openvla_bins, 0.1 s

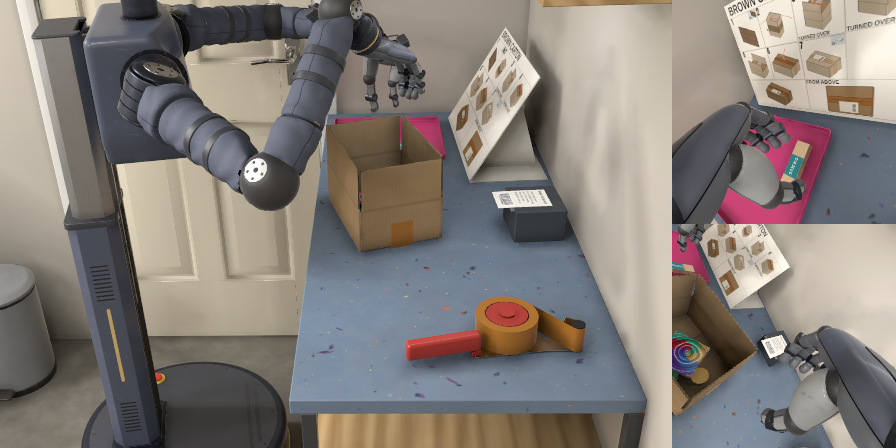R 100 -236 1502, 11 84 53, 78 -40 48, 60, tips 15 9 125, 21 84 125, 4 84 125, -12 85 121, -27 87 109. L 170 -312 2000, 11 89 44, -70 39 -60, 47, tips 15 -15 124, 21 -77 125, 4 -77 125, -13 -79 122, -27 -81 109. Base. Camera 889, -4 -87 -49

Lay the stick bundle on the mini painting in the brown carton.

128 128 128 128 128 128 159 128 128 128 128 128 128 128 128 128 128 128 128 128 128 128 129 133 144 128 110 113 126 128 127 128 128 127 128 129 127 128 128 128 128 128 128 128 128 128 128
